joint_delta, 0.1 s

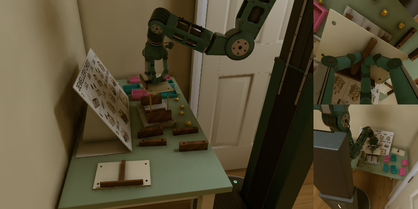R joints 19 10 103 -36 -95 -121, 412 -180 980, -1 1 -100, -5 100 1, 4, tips 0 -19 152, 6 3 148, -5 3 151. Torso joints 838. Base. Camera 592 627 1331, -19 -85 -49, -97 23 -1

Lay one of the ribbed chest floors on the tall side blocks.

R501499486496512511529t500534478i471483472m531479468 B500500500
